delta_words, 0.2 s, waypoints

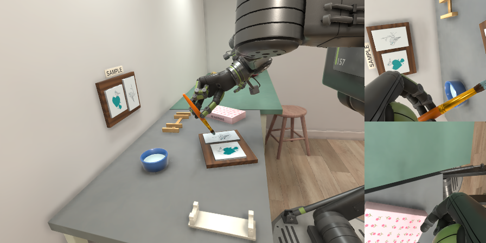R 208 222 889, -59 58 -56, 72 70 -3, 8, tips 15 30 125, 16 63 125, 7 44 75, -10 40 66, -22 39 59. L 29 198 542, -53 57 -63, 76 0 -64, 8, tips 16 -34 124, 25 -56 125, 6 -58 125, -10 -43 56, -22 -42 51. Base. Camera 341, -4 38 93, 99 11 0

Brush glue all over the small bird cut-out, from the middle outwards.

R right 0t500500500i500500500m500500500r500500500l500500500 L left 45 up 6 near 17 close 8t503483494i497509496m499507496r500500500l500500500 B500500500
